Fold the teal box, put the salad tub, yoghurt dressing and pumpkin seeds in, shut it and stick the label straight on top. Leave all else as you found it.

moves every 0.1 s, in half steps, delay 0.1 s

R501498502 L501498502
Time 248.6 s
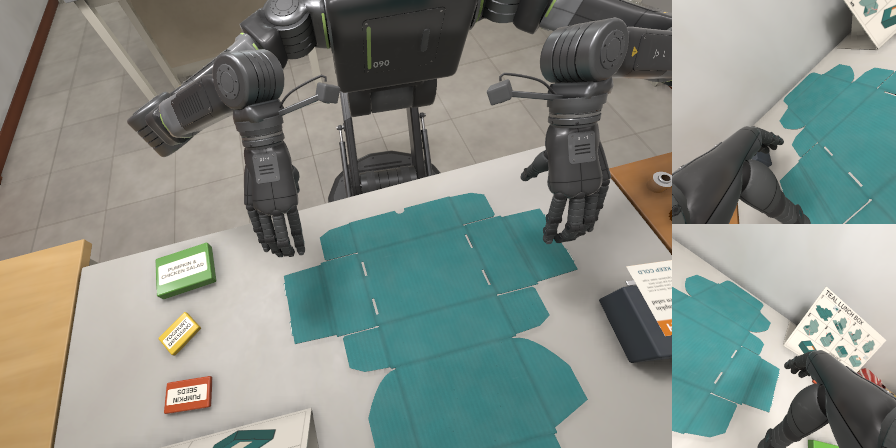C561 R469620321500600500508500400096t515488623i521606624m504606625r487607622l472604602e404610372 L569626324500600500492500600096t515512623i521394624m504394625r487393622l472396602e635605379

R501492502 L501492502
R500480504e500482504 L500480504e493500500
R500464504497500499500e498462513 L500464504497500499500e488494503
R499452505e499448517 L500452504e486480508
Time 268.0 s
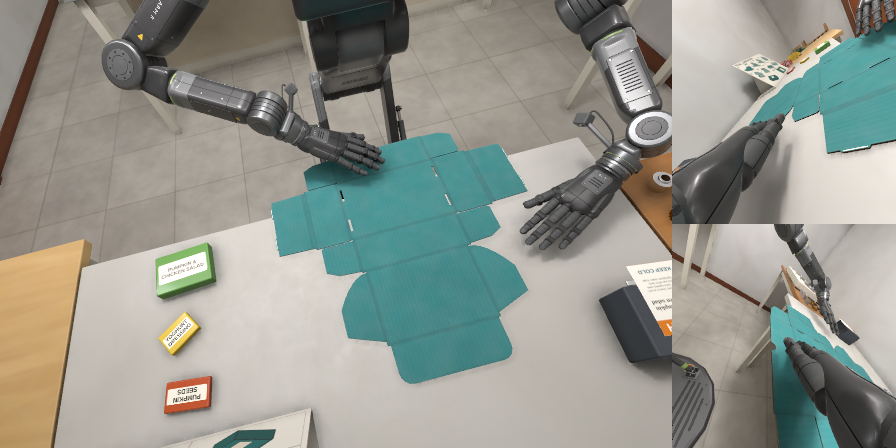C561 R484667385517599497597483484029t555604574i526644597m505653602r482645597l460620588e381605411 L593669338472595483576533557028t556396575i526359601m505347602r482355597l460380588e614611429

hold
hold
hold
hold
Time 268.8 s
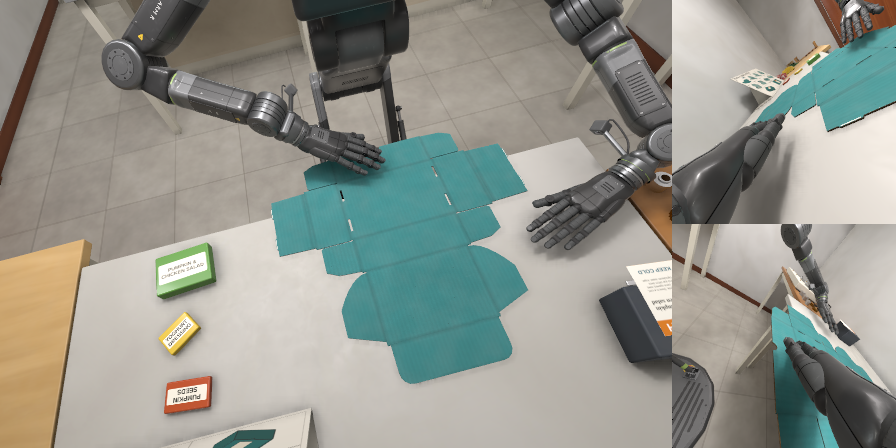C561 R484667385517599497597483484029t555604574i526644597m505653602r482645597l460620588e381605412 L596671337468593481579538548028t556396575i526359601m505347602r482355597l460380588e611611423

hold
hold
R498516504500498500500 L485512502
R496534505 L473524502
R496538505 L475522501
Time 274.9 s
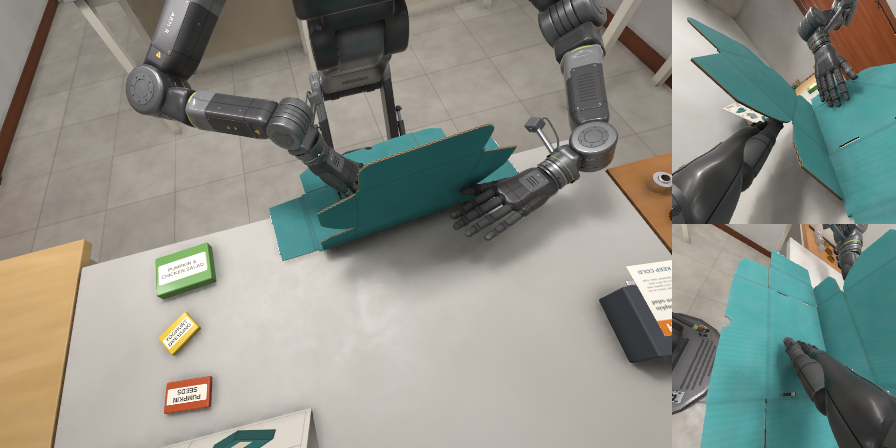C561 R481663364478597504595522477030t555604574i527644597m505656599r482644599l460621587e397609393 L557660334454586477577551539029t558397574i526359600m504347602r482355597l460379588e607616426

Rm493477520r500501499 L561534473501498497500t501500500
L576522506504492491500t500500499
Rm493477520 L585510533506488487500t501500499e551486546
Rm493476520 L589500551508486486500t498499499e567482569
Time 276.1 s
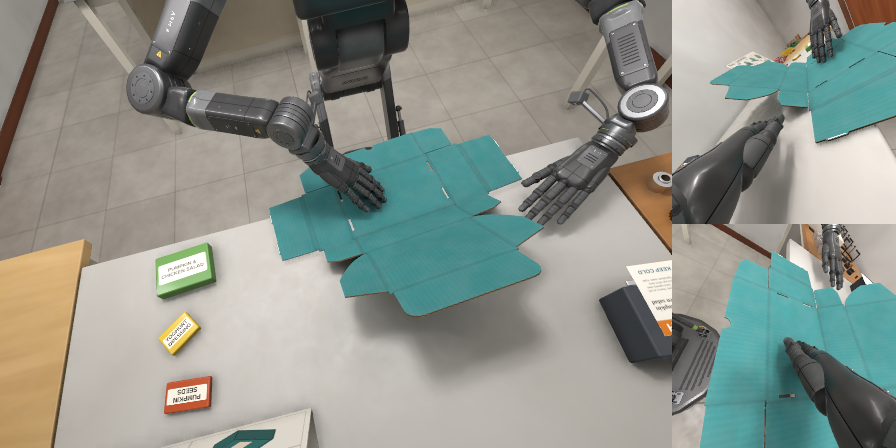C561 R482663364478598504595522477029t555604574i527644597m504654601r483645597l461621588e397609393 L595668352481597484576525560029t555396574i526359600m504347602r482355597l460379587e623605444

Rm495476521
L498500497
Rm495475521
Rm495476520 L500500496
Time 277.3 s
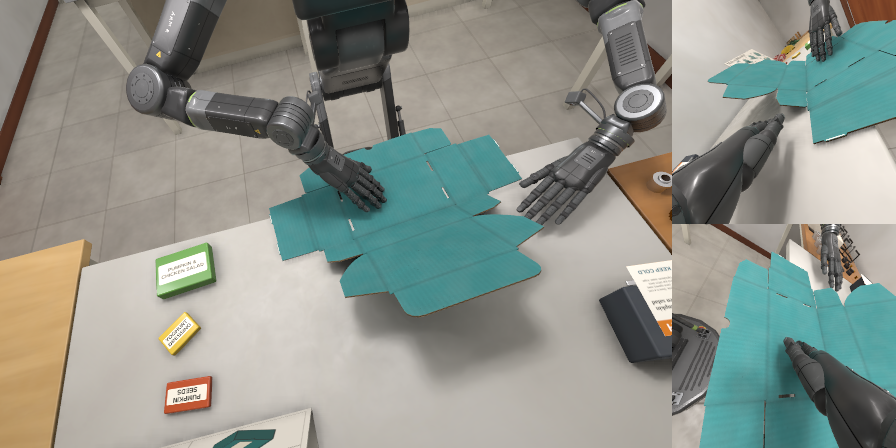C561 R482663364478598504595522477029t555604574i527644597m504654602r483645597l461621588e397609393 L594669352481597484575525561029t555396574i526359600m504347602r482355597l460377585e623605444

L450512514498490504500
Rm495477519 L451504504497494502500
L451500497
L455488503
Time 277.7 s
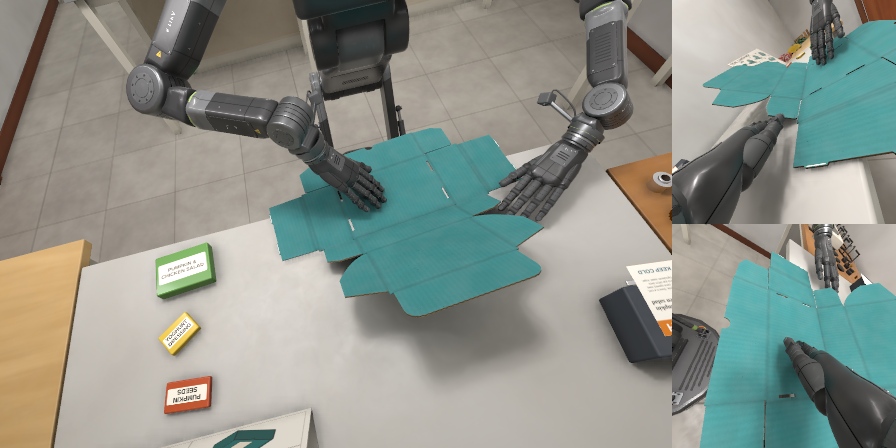C561 R482663364478598504595522477029t555604574i527644597m504654602r483645597l461621588e397609393 L584671355480596481571528565029t555396574i526359600m504347602r482355597l460377586e623606449

Rm495476519 L463474515
L470468527
L468472536i502497496
L464478538502500499500i502497495
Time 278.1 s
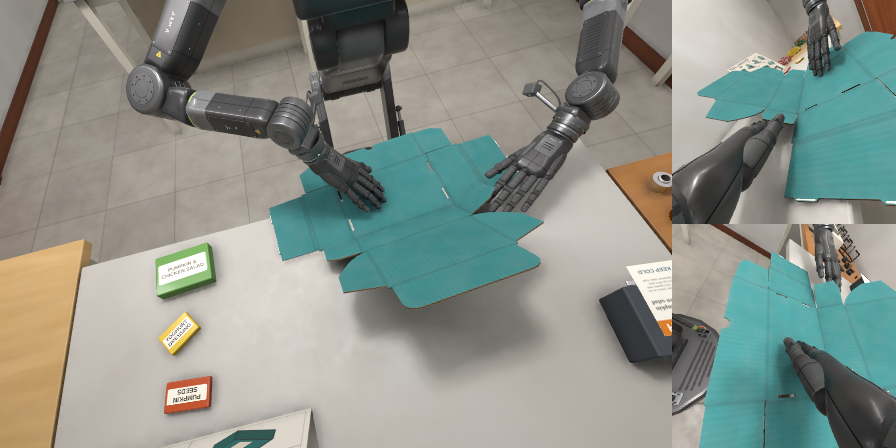C561 R482663364478598504595522477029t555604574i527644597m504653602r483645597l461621588e397609393 L577666359480596480570528565029t555396574i525359600m504347602r482355597l460377586e625604451

L461480535503500498500i502497494e516470511
L454482532505500497500i502496494
L450484525508502493500i503497495
L444484520510502489500i503499497
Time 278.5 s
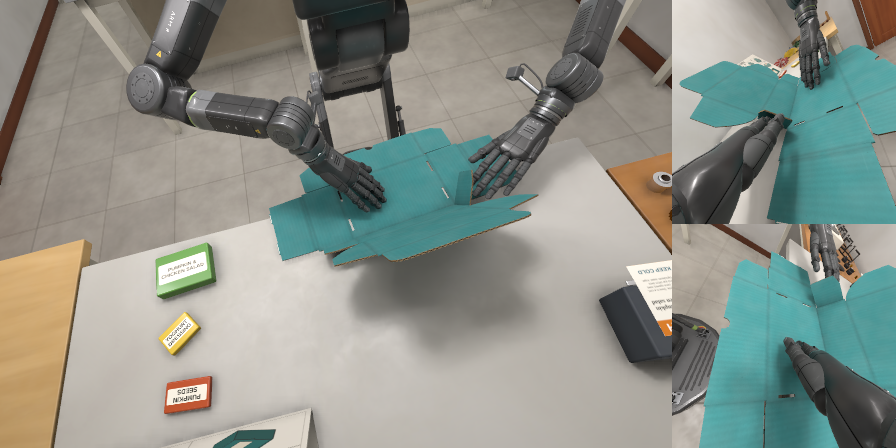C561 R482663364478598504595522477029t555604574i527644597m504653602r483645597l461621588e397609393 L569662367482597483570525566030t555396574i525357596m504347602r482355597l460377586e629598454

L442484509514502485500i503500498
L446486495519500481500i501500500
L451490480523500477500i499501503
L461494470524500474500
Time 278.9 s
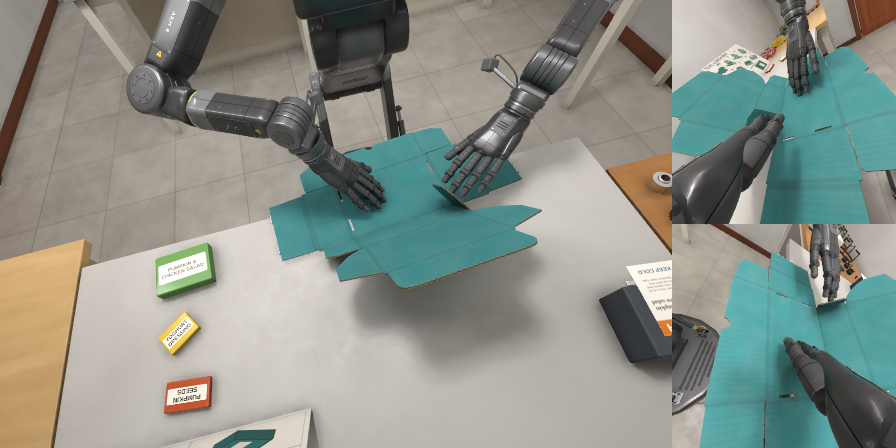C561 R482663364478598504595522477029t555604574i527644597m504654601r483645597l461621588e397609393 L558659369493600494573510568030t555396574i528356594m503347602r482355597l460377586e627600449

L467500461525500471500i499501502m502499500
Rm495476520 L478504467520500479500
L488502479512500488500
Lm500501501
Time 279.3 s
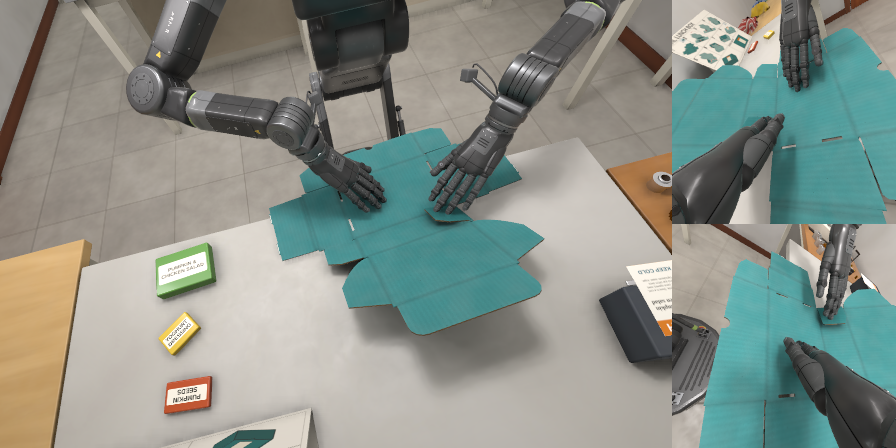C561 R482663364478598504595522477029t555604574i527644597m505654601r483645597l461621588e397609393 L553659363509599509572487568030t555396574i527357597m505346602r482355597l460377586e619606432

hold
hold
Lm499500500
Lm499499499
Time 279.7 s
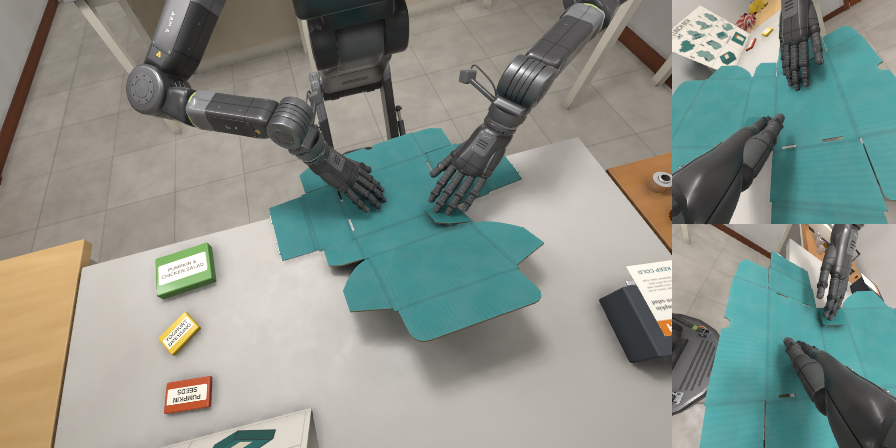C561 R482663364478598504595522477029t555604574i527644597m505654601r483645597l461621588e397609393 L553659363510599509572486568030t555396574i527357597m505346602r482355597l460377586e618606431

Rm494475521 L502496499m499499498
L507470512m499499498
L517446525500500500500m499499498
L535446539497504502500m499501500
L550466552496506505500m500501502
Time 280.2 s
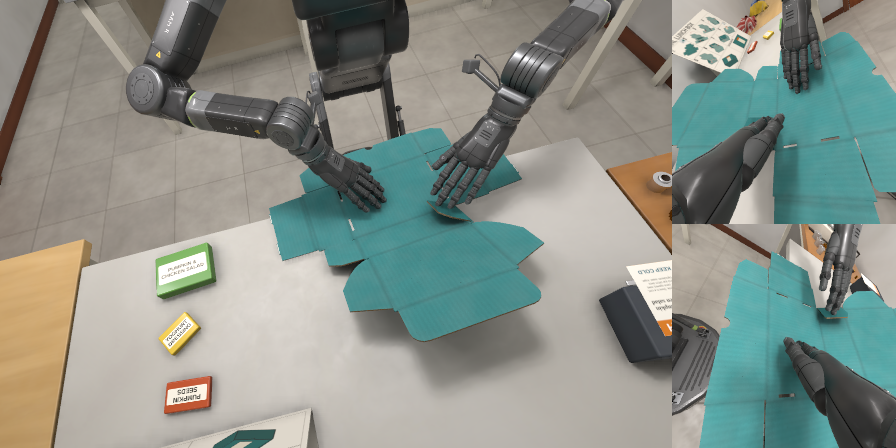C561 R482663364478598504595522477029t555604574i527644597m505654601r483645597l461621588e397609393 L554653366510599509573487568030t555396574i527357597m504345600r482355597l460377586e621603433

Rm494474521 L565490566493510509500
L570508574493510511500
L560518585495510510500
L544524593495508508500
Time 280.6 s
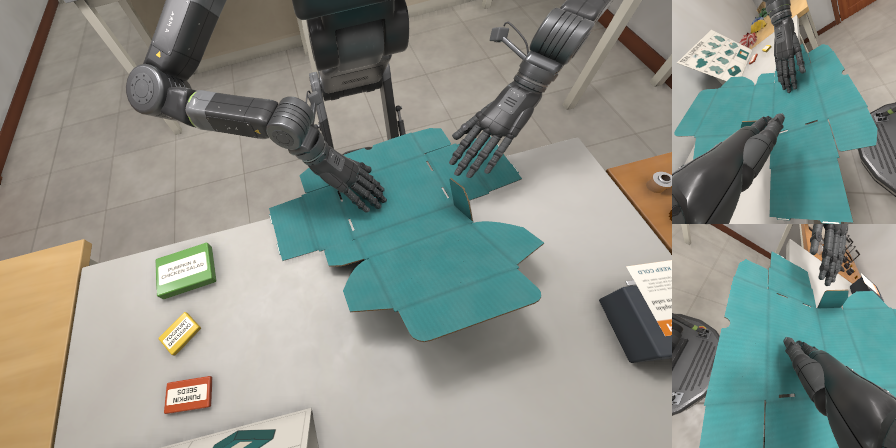C561 R482663364478598504595522477029t555604574i527644597m504654601r483645597l461621587e397609393 L567650379505600503577494563030t555396574i527357597m504346602r482355597l460377586e631591451

Rm495474521 L524528598497508507500
L511530603497506507500
L505532606497506507500
L505534606497506507500
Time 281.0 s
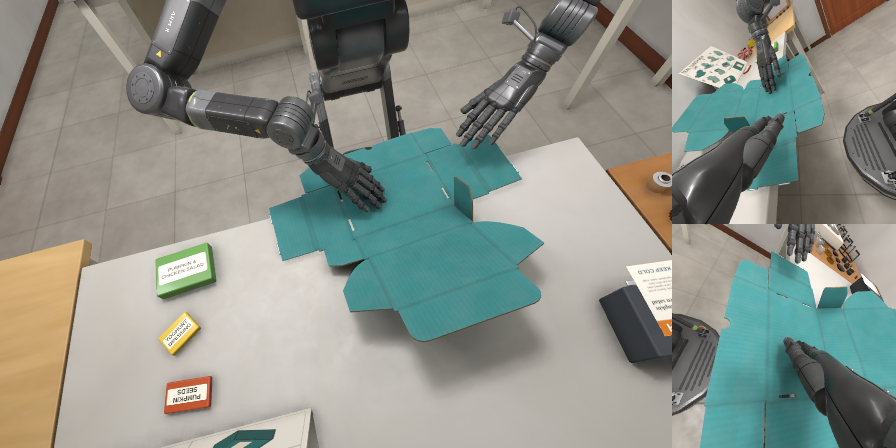C561 R482663364478598504595522477029t555604574i527644597m504654602r483645597l461621587e397609393 L573655400500600499581501559030t555396574i527357597m504346602r482355597l460377586e636574468

L502544590498506504500
L496556568499504503500
L482570532
L469572502501500502500
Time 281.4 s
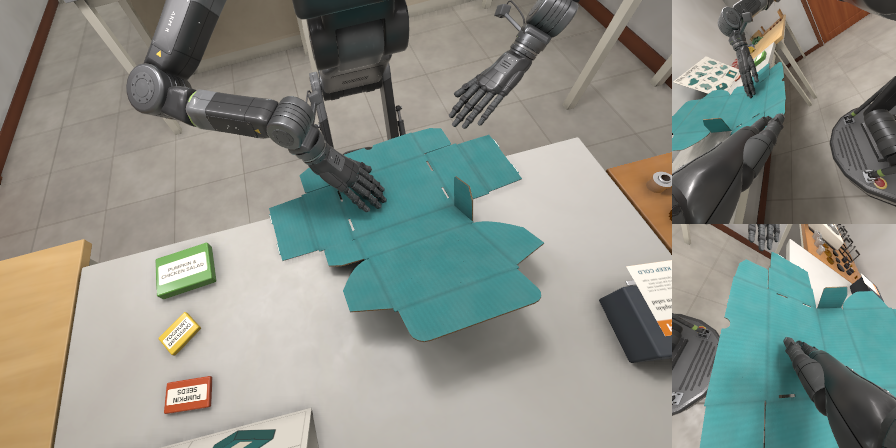C561 R482663364478598504595522477029t555604574i527644597m504654602r483645597l461621587e397609393 L573664419496600497583505556030t555396574i527357597m504346602r482355597l460377586e636565472

L459550485
L455518483
Rm495474521 L462476483
L468448486m500501501
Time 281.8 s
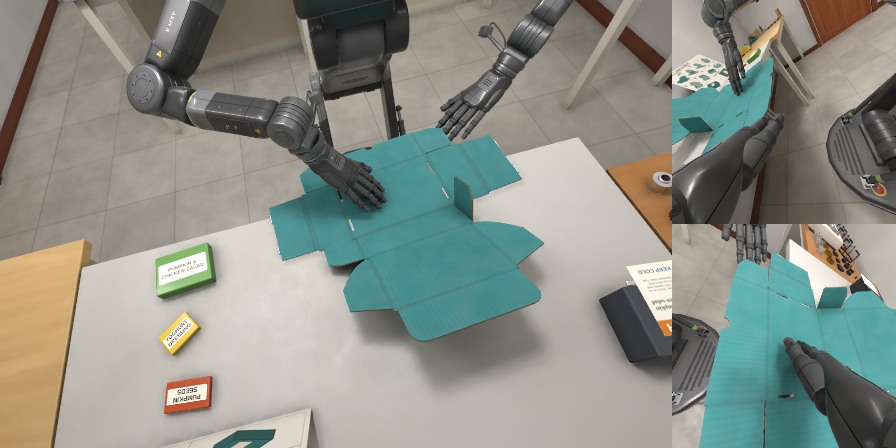C561 R482663364478598504595522477029t555604574i527644597m504653602r483645597l461621587e397609393 L566675419495600497583505556030t555396574i527357597m504347602r482355597l460377586e634579471

L468434486501500497500
L460436484501502497500
Rm496474521 L452444475502506496500m501499498
L444458468504512495500i500499499
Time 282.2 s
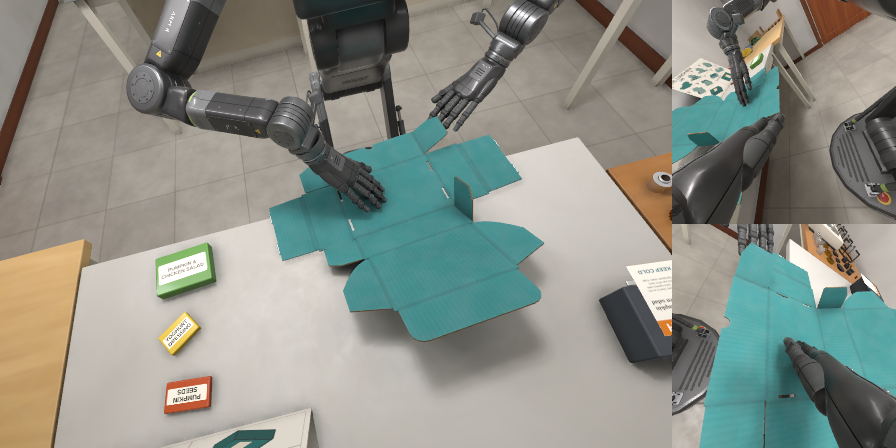C561 R482663364478598504595522477029t555604574i527644597m504653602r483645597l461621587e397609393 L559663417497600497583504556028t555396574i527358598m504348604r482355597l460377586e635578471

L437480468505510492500e483580459
L431500474505504492500m501496496e472596456
L433522482505494492500m501496495e459602466
L443536490504488495500e453594484
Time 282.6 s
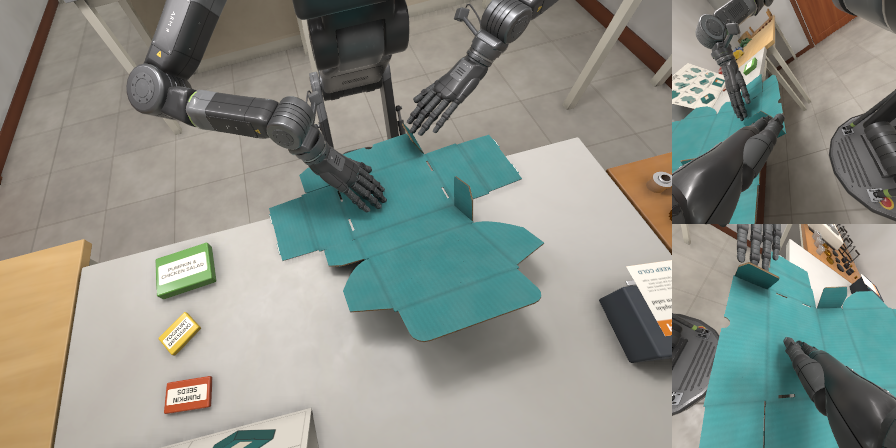C561 R482663364478598504595522477029t555604574i527644597m505653602r483645597l461621587e397609393 L547659411502600500586498551029t555396574i527357597m504348604r482355597l460377586e631593463

Rm495474521 L465530496502490496500m500498497
L486512497m500499499
hold
Lm500499500
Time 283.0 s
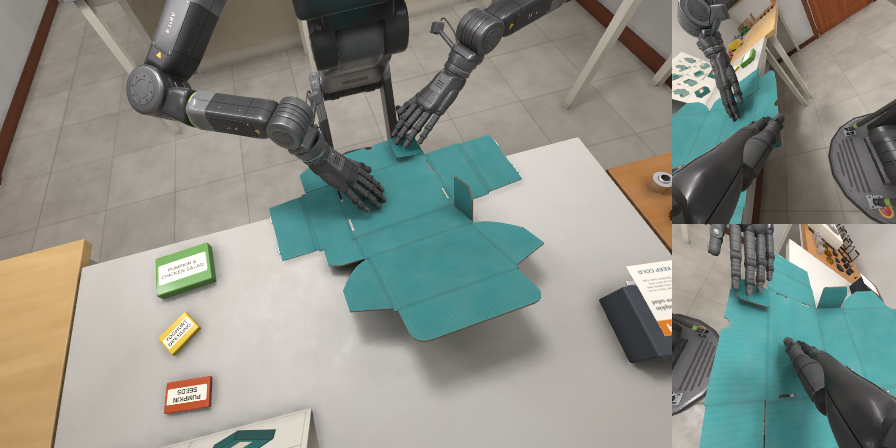C561 R482663364478598504595522477029t555604574i527644597m505654602r483645597l461621587e397610392 L539664410504600502582495556030t555396574i527357597m504345599r482355597l460377586e624607461

hold
Lm500501501e490512515
Lm500501500e480528533
Le470538544
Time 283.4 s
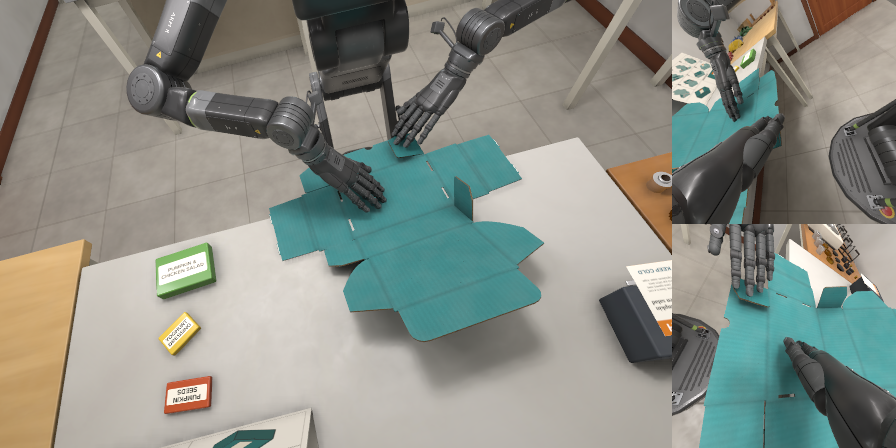C561 R482663364478598504595522477029t555604574i527644597m505654602r483645597l461621587e397609392 L539664410504600502583495556031t555396574i527357597m505344599r482355597l460377586e624607462

Lm500502502e466538544
Lm500501502e461540547
Rm494473521 Lm500503505e453542547
Lm500502503e447544548
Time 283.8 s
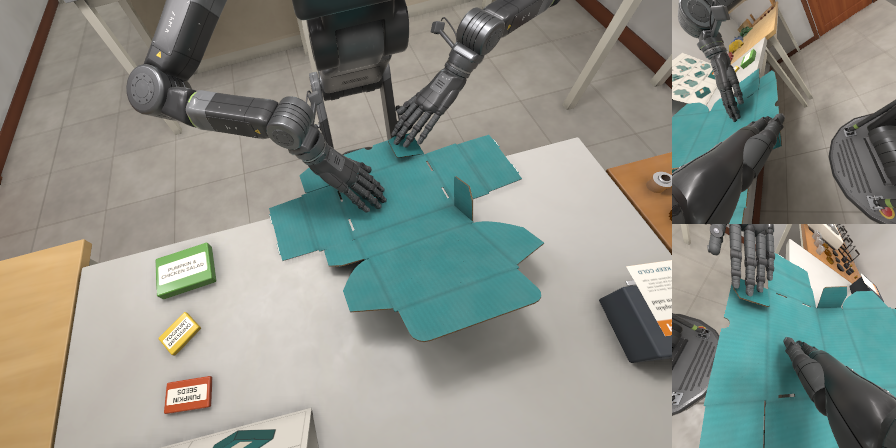C561 R482663364478598504595522477029t555604574i527644597m505654602r483645597l461621587e397609392 L539664410504600502583496556031t555396574i527357597m504345599r482355597l460377586e617615471

Le442544547
Lm500501501e433544545
Le426544544
Lm500501501e420542541
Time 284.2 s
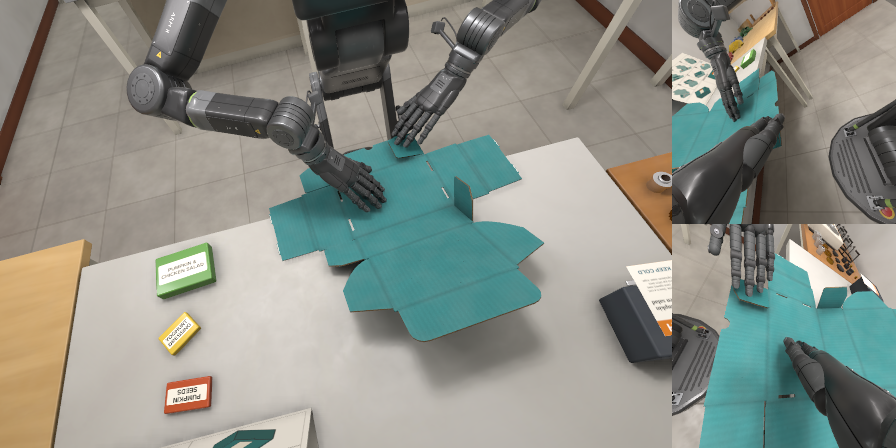C561 R482663364479598504595522477029t555604574i527644597m504653602r483645597l461621587e397610392 L539664410504600502583496556030t555396574i527357597m504346602r482355597l460377586e605624481

L505484490502508499500e451528511
Rm495474521 L518458480502518499500e501510467
L528442474500522500500m500501501
L534446479498518501500
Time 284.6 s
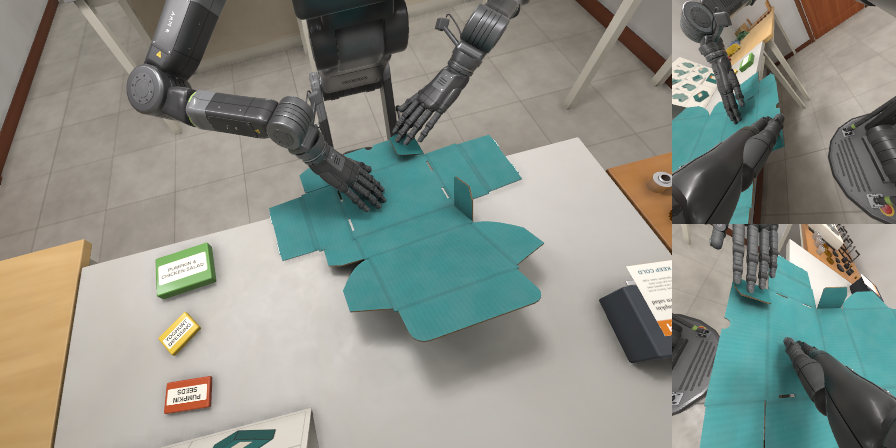C561 R482663364478598504595522477029t555604574i527644597m504653602r483645597l461621587e397609392 L541660409504600502586495551030t555396574i527357597m504347602r482355597l460377586e596630482

L543462498495504508500m500500499
L552482518492488514500e526450582
L560498530490476518500m500499499e508438621
L563504535488472519500e489432630
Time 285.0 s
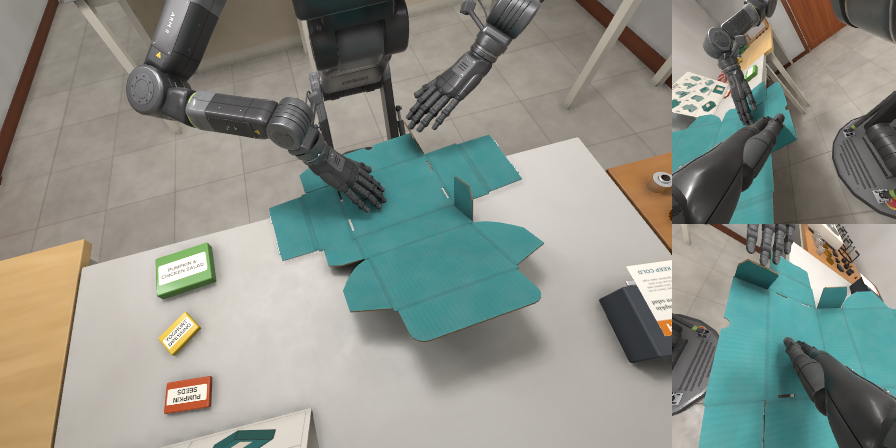C561 R482663363479598504595522477029t555604574i527644597m505653602r483645597l461621587e397609392 L550652408499600498588502548029t555396574i527357597m504348602r482355597l460377586e604623485

L555518533487472517500e465442624
L537536531483474515500e438458610
L517562529480476510500e418472596
L499586529477478504500e406484577
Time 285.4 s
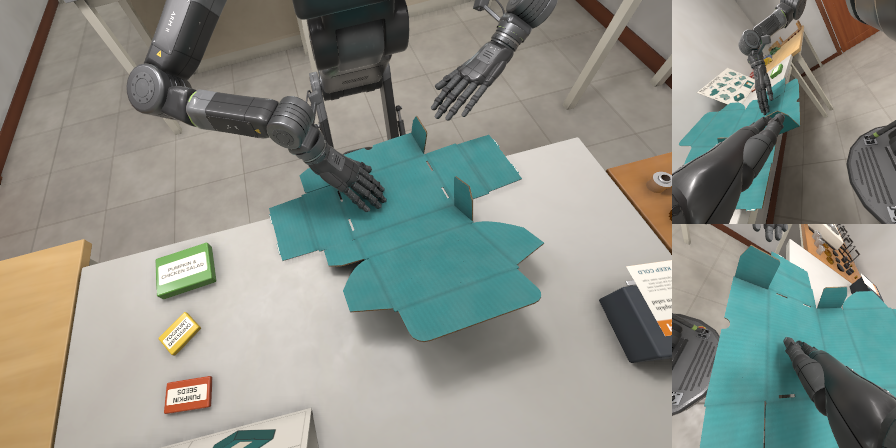C561 R482663364478598504595522477029t555604574i527644597m504653602r483645597l461621587e397609392 L560655415487598487576519563030t555396574i527357597m504347602r482355597l460377586e598612509

L488598519476482503500e413500550
L488604507475486501500e427514525
L494604494476488498500e438530502
L497604488477492497500e436544487
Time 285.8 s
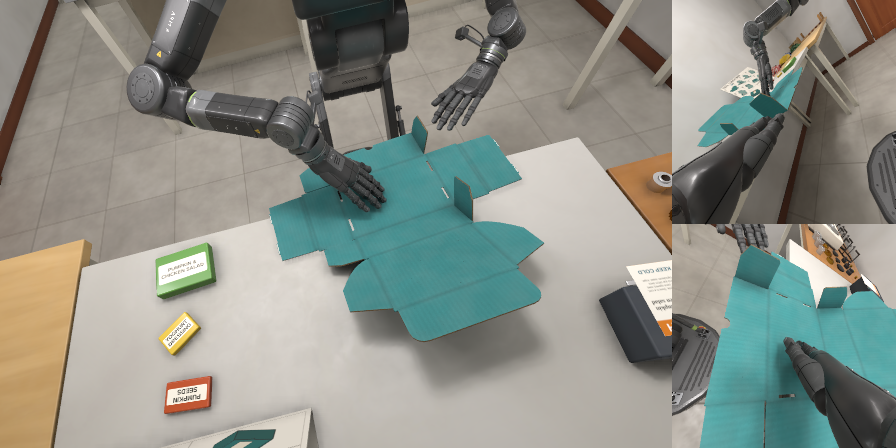C561 R482663364478598504595522477029t555604574i527644597m504654602r483645597l461621587e397609392 L559674419486594468566533568030t555396574i527357597m504347602r482355597l460377586e581612520

L506576466484496496500e459548471
L515536440e498544454
L524506420e530540445
Rm496473521 L527498414500500500500e537536441
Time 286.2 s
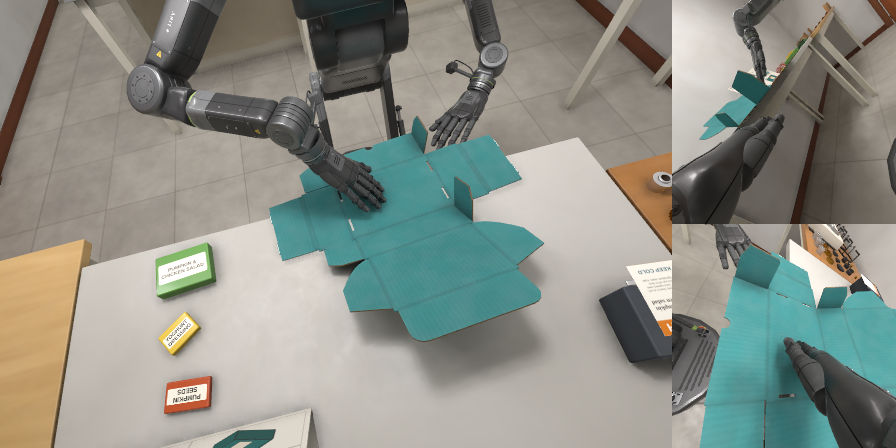C561 R482663364478598504595522477029t555604574i527644597m504654602r483645597l461621587e397609392 L561690412489590457563540567030t555396574i527357597m504347602r482355597l460377586e574621514

L520498437
L509496469
Rm495474520 L500482493
L499452498
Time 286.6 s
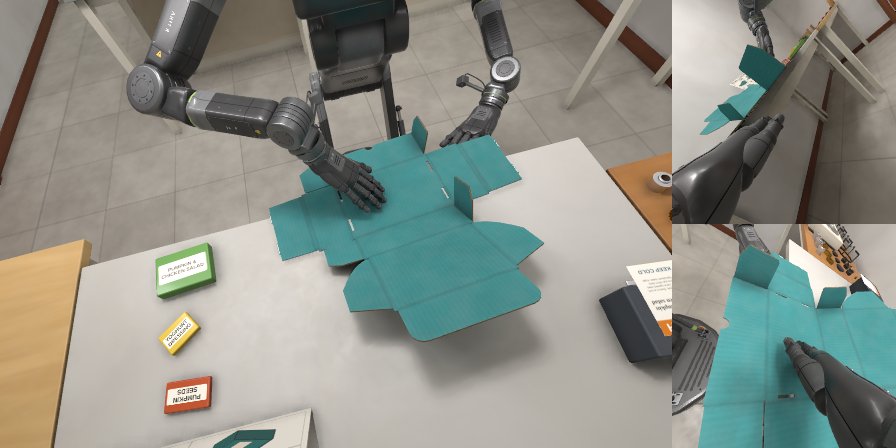C561 R482663363479598504595522477029t555604574i527644597m505653603r483645597l461621587e397609392 L565690400489590457563540567030t555396574i527357597m504347602r482355597l460377586e579627505

L503438493
L512440486501502502500
L519444477508508505500
L518448475516516507500
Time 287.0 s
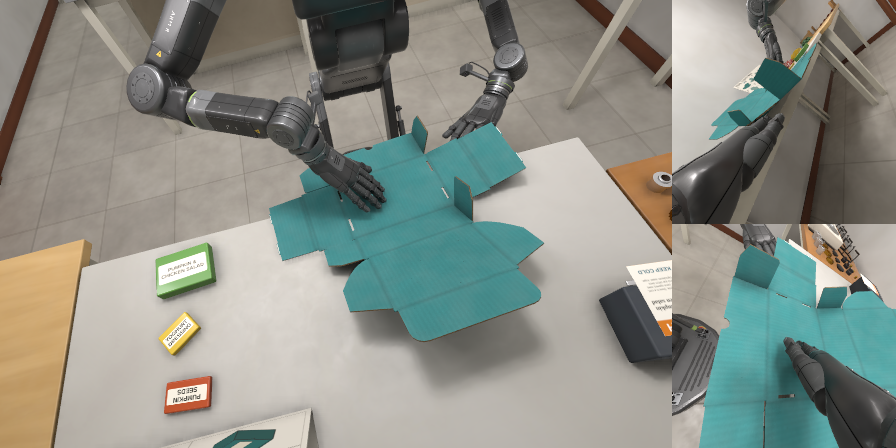C561 R482663364479598504595522477029t555604574i527644597m504653602r483645597l461622587e397609392 L566679399489590457563540566029t555396574i527357597m505347603r482355598l460377586e584623507

L512450474522522505500
Rm495475520 L504450476525524503500m499498498
L495450475527522498500m499498497
L491450473526522493500m499497497
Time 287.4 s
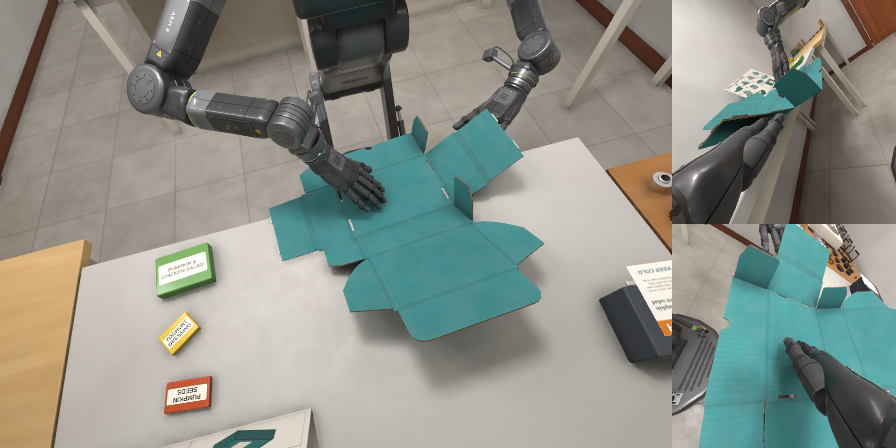C561 R482663364478598504595522477029t555604574i527644597m505653602r483645597l461622587e397609392 L569669395481594472571533562028t555396574i527358598m505348604r482355598l460377586e599621497

L490452471522522487500i500498498m499497496
L487454470519522481500
L480458470517520478500i500500499
L473462470514516477500m500496495
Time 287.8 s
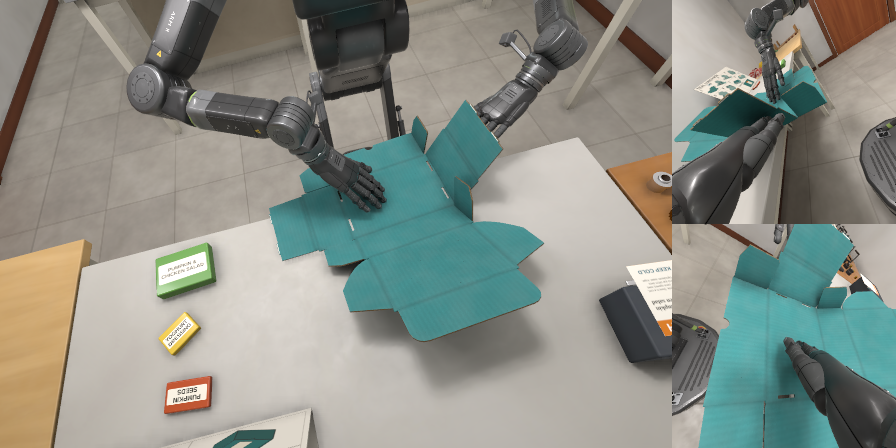C561 R482663364478598504595522477029t555604574i527644597m505653602r483645597l461622587e397609392 L567660391487599491583516554029t555396574i527356596m504348604r482355598l460377586e612618480

Rm495476520 L462472472510510482500i500500501
L450486474505506490500
L455496480502502496500
L475500489i500499499
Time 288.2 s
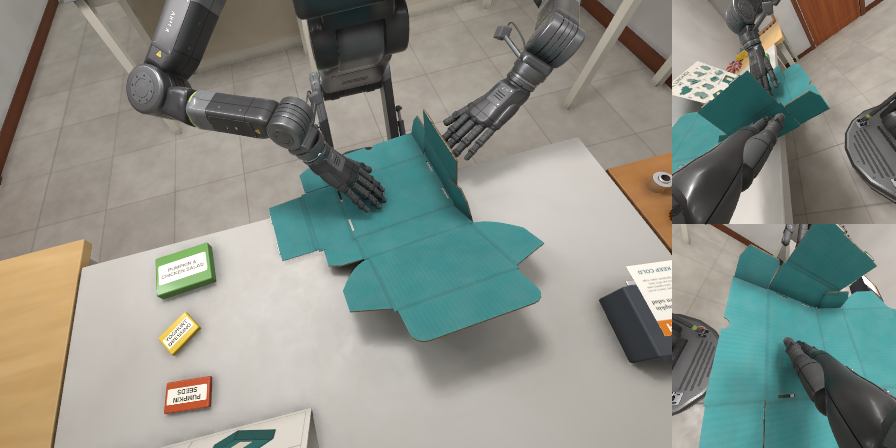C561 R482663364478598504595522477029t555604574i527644597m505654602r483645597l461622587e397609393 L561654386500600499588500547030t555396574i527356596m504347602r482355598l460377586e613620464

Rm494475520
hold
hold
L520502507
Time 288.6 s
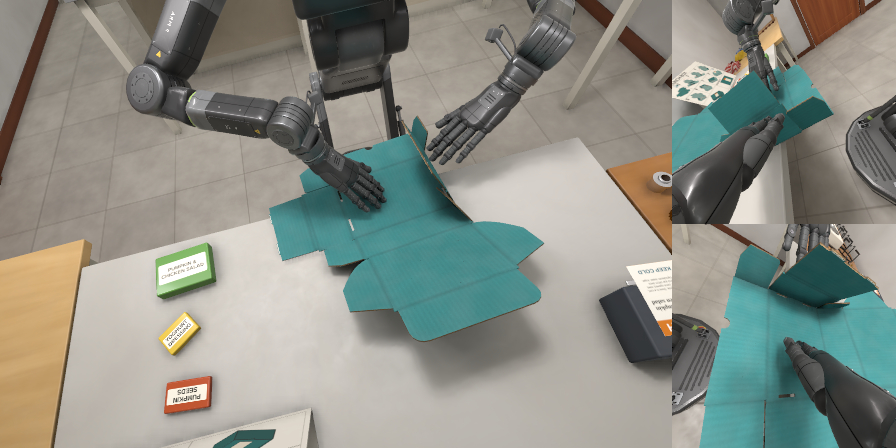C561 R482663364478598504595522477029t555604574i527644597m504654602r483645597l461622587e397609393 L558654385500600499588500547031t555396574i527355595m504346601r482355598l460377586e611622462

L554502519500498500500e524474544
L580498532500494500500e535456563
L587490536502492499500e538444568
Rm495475520 L588476538502492499500m501501502e536436567
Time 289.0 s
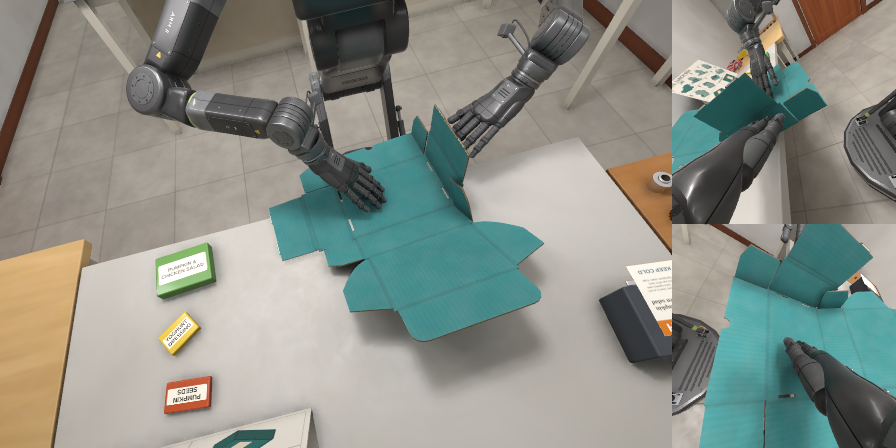C561 R482663364479598504595522477029t555604574i527644597m504653602r483645597l461622587e397610392 L567655389500600499587501549032t555396574i527355595m504344599r482355598l460377586e616617470

L586462539502492499500m500502503e528434567
L576446538502490496500m500502503e522440557
L558432531507488491500
L533420520511486487500
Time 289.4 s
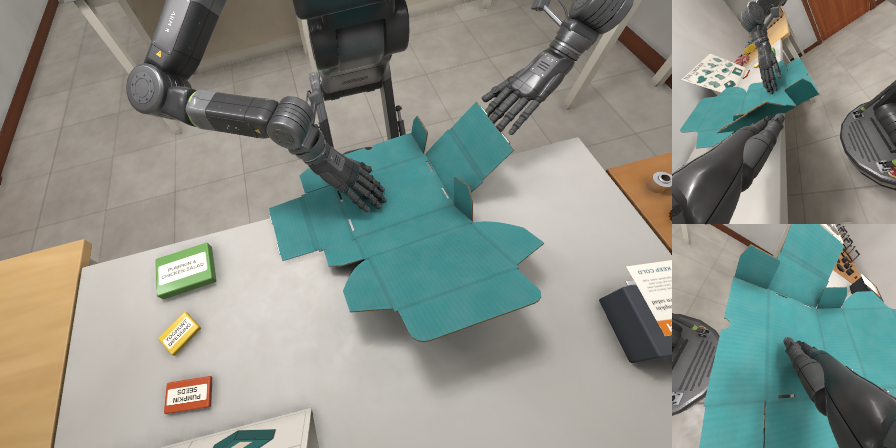C561 R482663364478598504595522477029t555604574i527644597m504653602r483645597l461622587e397609392 L585647398500600499584500555031t555396574i527355595m504346601r482355598l460377586e622604483

L510408508515484482500
L484420496515486482500
L462446483512490486500
L452464478510492489500
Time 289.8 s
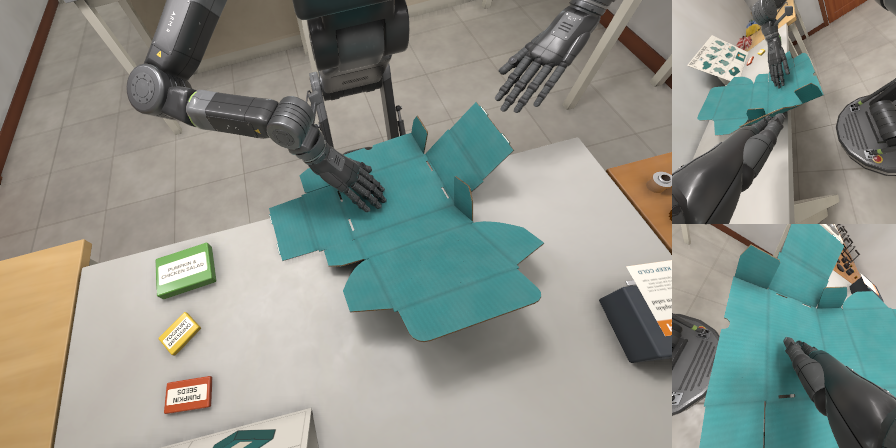C561 R482663364478598504595522477029t555604574i527644597m504653602r483645597l461622587e397609392 L588630402511599508577487562031t555396574i527355595m504346602r482355598l460377586e628593481

L454478478508492493500e529430436
Rm496476519 L461490481505494497500
L460498480503496498500
L460498480503496498500
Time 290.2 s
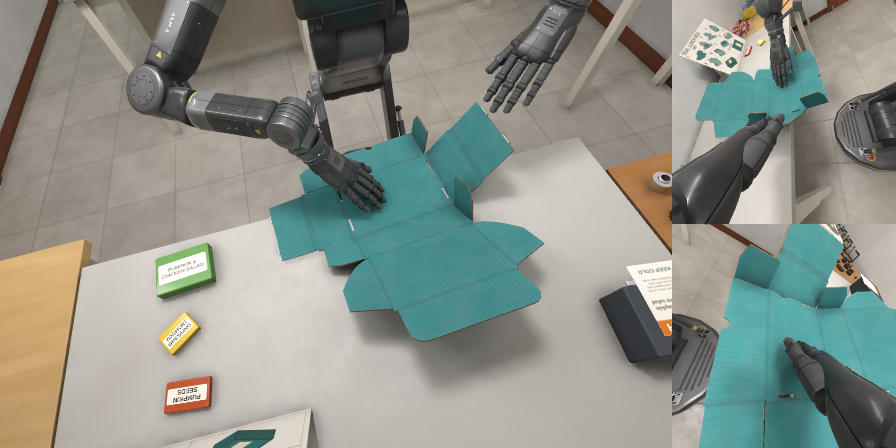C561 R482663364479598504595522477029t555604574i527644597m504653602r483645597l461622587e397609392 L580625398516598514573478565031t555396574i527355595m504346602r482355598l460377586e634581468

L460498480502496496500
L457498479502496496500
L436500471506496494500
L414504461508494493500
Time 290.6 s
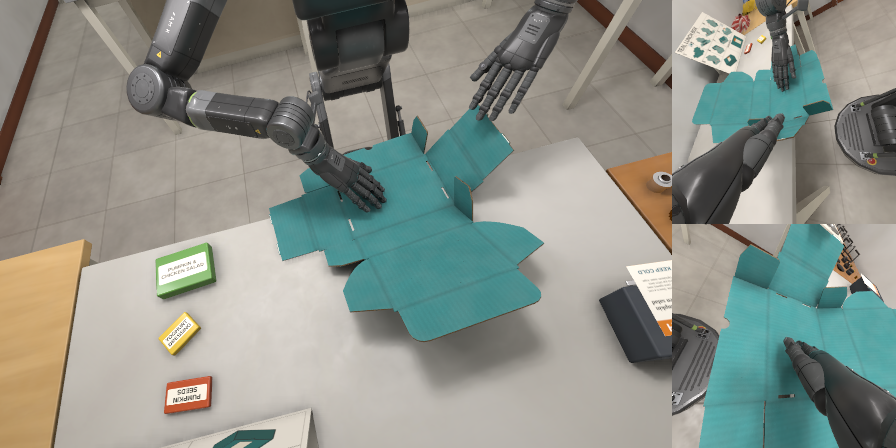C561 R482663364478598504595522477029t555604574i527644597m504653602r483645597l461622587e397609392 L572625395518597517570476567031t555396574i527355595m504346602r482355598l460377586e630594456

L406520456506494494500
Rm495476520 L411540460504496495500
L421562466
L428578469
